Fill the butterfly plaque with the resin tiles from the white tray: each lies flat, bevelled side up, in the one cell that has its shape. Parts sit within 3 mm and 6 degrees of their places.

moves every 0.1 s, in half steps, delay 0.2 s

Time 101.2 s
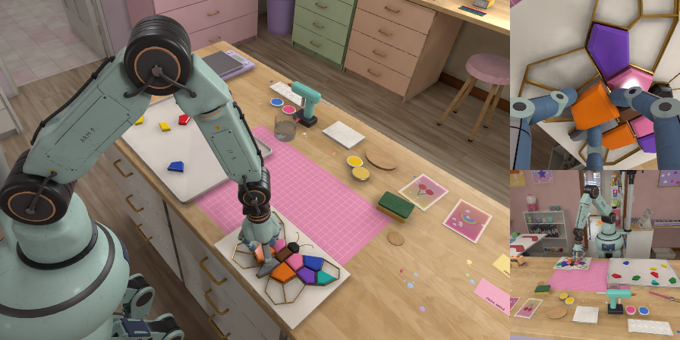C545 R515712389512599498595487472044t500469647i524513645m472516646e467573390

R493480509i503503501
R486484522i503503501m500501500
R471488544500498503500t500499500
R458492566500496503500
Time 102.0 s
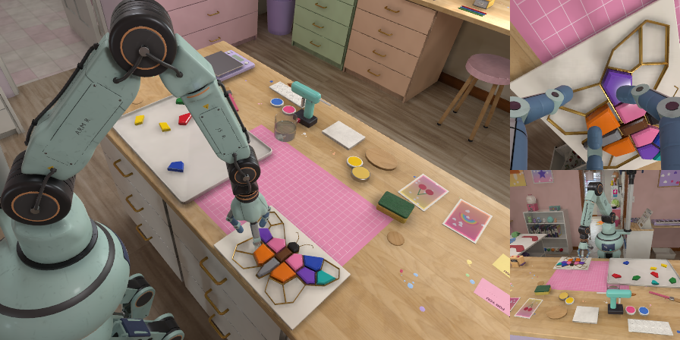C545 R505706403511599498596489474055t500464647i530517646m469518646e459568397

R433496602502496504500
R430498603502496504500
R431498601502494504500
R433498602502494504500
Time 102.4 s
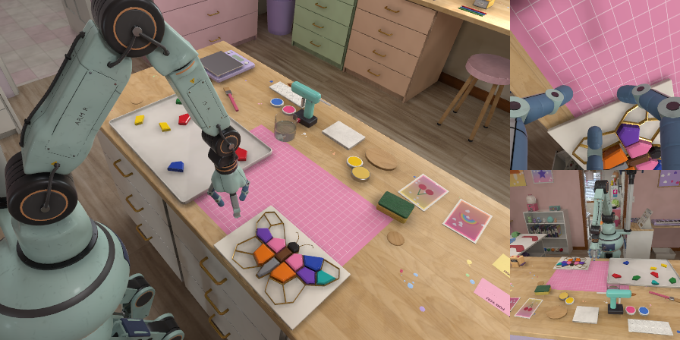C545 R491705425510600498597490478055t500464647i531518646m469518646e451565408

R433500602502494504500
R432502604502494504500
R434502601502496504500
R433502602502496504500
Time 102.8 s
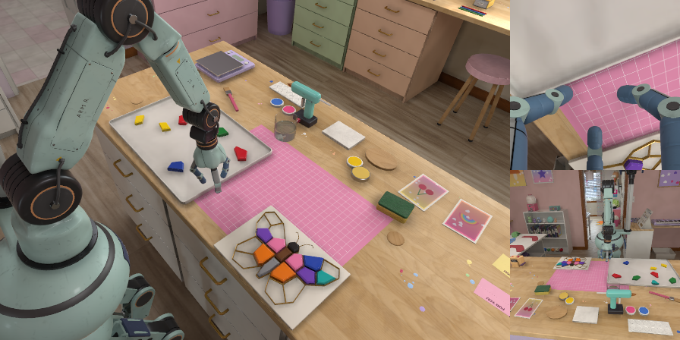C545 R475705447508600499598492482055t500464647i531518646m469518646e443566418

R433504602502494504500
R433506602502494504500
R433506602502496504500
R434506601502496504500
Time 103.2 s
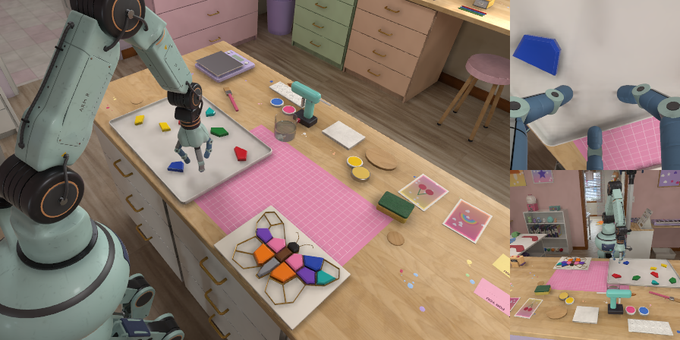C545 R461705469506600499599494486055t500464647i531518646m469518646e436569429

R434506601502494504500
R434508598502494504500
R434510598502496504500
R433510602502496504500
